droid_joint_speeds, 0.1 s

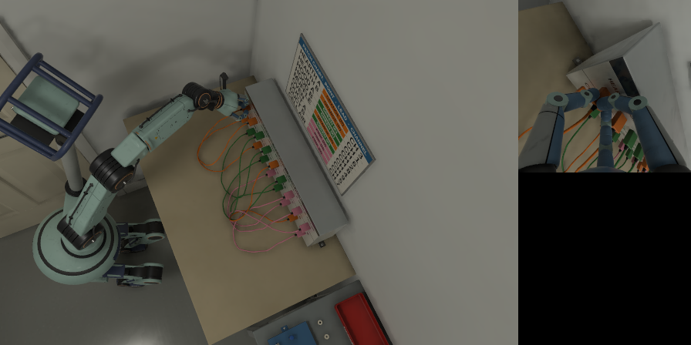R joints -46 17 66 -32 48 92, 579 413 163, 65 27 -71, 66 -66 36, 12, tips 0 -17 144, -3 -2 134, -17 13 145. Torso joints 5. Base. Camera 496 -347 1478, 9 35 -93, 100 -4 8

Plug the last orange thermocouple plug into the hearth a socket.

[-0.02, -0.08, 0.09, -0.02, -0.01, 0.03, 1.00, 0.000, -0.081, 0.030, 0.032, 0.012, 0.014, -0.098, 0.063, 0.041, 0.000, 0.000, 0.000, 0.00]
